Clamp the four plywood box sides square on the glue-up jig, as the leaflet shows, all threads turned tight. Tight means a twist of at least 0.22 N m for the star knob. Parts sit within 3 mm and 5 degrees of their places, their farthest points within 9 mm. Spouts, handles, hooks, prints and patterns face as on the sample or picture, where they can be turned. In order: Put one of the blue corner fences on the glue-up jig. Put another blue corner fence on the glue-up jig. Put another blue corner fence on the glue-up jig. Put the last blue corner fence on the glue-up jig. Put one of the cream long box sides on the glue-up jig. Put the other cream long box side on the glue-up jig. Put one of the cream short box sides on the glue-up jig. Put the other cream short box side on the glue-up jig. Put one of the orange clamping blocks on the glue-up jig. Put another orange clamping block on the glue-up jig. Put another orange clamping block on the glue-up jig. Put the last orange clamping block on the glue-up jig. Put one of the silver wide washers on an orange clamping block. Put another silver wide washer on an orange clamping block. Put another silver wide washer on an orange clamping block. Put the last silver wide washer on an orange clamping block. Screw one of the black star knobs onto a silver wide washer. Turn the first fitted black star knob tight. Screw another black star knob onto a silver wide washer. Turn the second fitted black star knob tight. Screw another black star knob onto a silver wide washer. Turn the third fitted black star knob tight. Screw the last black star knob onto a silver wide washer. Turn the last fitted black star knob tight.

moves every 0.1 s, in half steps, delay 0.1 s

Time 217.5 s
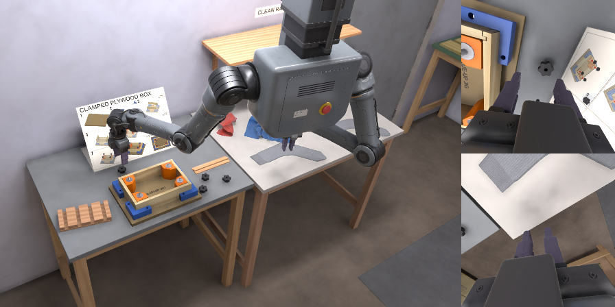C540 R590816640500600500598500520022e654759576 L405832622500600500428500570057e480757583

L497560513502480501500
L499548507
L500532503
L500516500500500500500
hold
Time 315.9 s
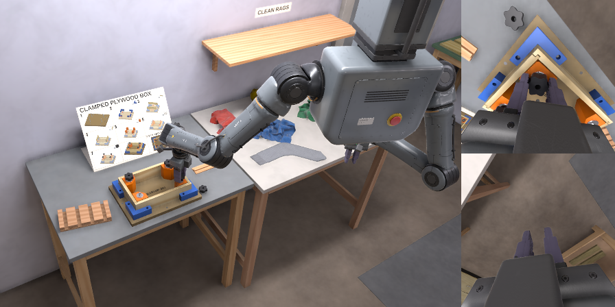C540 R653800608500600500600500499022e702744532 L473830596500600500460500408033e507737533

L500500500
hold
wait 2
L500500500500450500500
L500500500500400500500e543532507
L503502500500384500500
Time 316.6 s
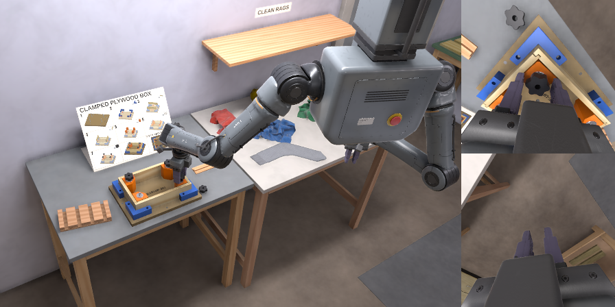C540 R653800608500600500600500499022e702744532 L473830596500600500473500404047e508738533

L502502501500382500500
L499498502500382500500e557532515
L499500502500382500500
L501502498500384500500
L500500500499384502500
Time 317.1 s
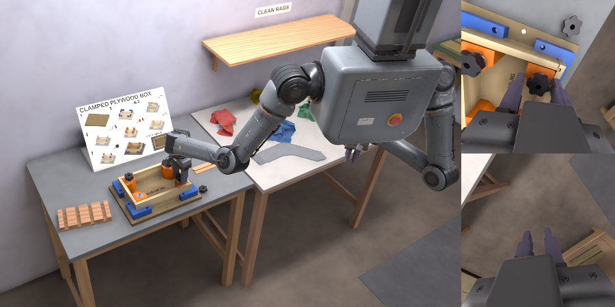C540 R653800608500600500600500499022e702744532 L473830596500600500582500443047e527748538

L499500502499384502500
L499500502500384500500
L498500499500384500500
L500500500500384500500
L500500500499384502500
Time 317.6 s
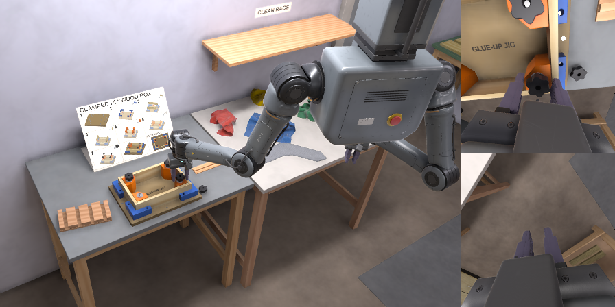C540 R653800608500600500600500499022e702744532 L473830596500600500592500539047e537752542

L500500500499384502500
L498500499500384500500
L498500499500384500500
L500500500499384502500
L500500500499384502500
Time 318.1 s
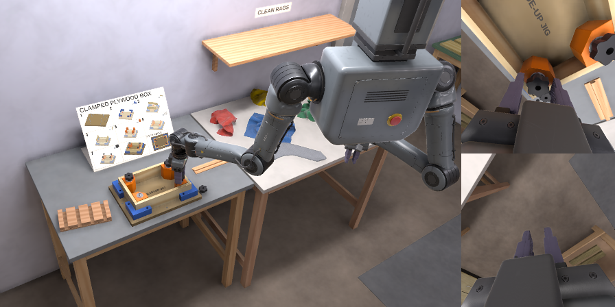C540 R653800608500600500600500499022e702744532 L473830596500600500493500600047e546753548

L500500500500384500500
L500498500500382500500
L500500500499382502500
L500500500499384502500
L500500500500384500500
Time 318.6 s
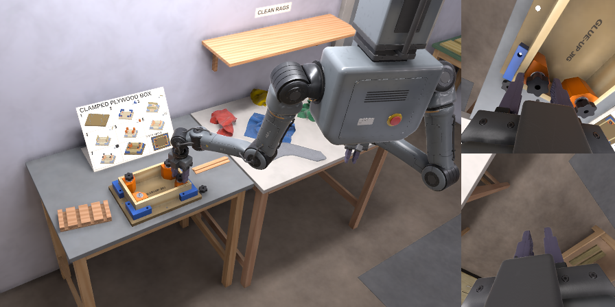C540 R653800608500600500600500499022e702744532 L473830596500600500407500537047e548752558

L500500500500384500500
L500500500498384499500
L500500500498384499500e493478553
L500500500500384500500
L500500500500392500460
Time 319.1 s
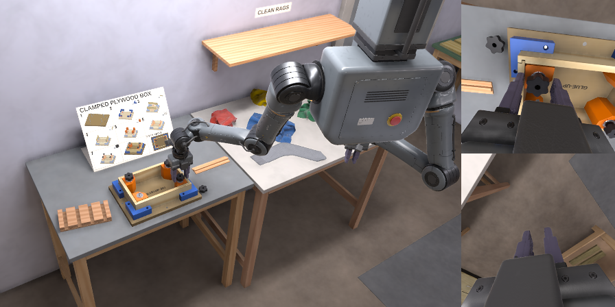C540 R653800608500600500600500499022e702744532 L473830596500600501419500441047e548748570

L502500501498434499460
L500500500497478500460
hold
hold
L499498502500502500463
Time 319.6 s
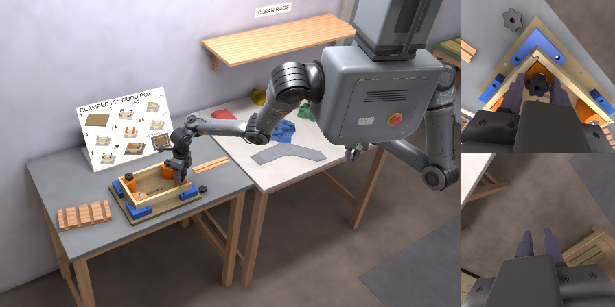C540 R653800608500600500600500499022e702744532 L473830596500600500460500409033e547744578

hold
hold
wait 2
L497498500500548500500e503516471
L497498500500598500500
L497498500500616500500
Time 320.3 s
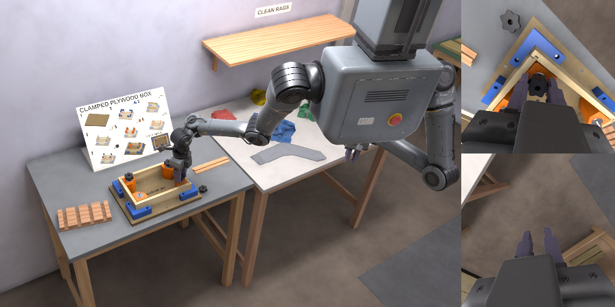C540 R653800608500600500600500499022e702744532 L473830596500600500438500422033e547747572

L497498500500616500500
L497498500500618500500
L499498502500618500500
L499498502500618500500
L499498502500618500500
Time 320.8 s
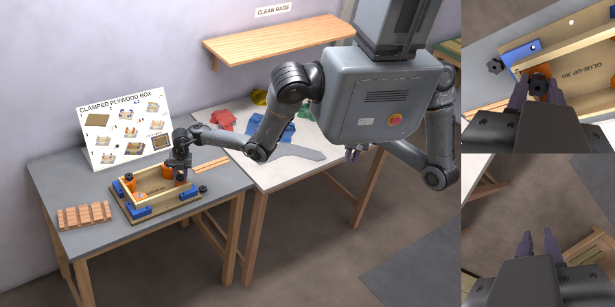C540 R653800608500600500600500499022e702744532 L473830596500600500402500520033e548751558

L499498502500618500500
L499498502500618500500
L499498502500616500500
L500498500500616500500
L500498500500616500500
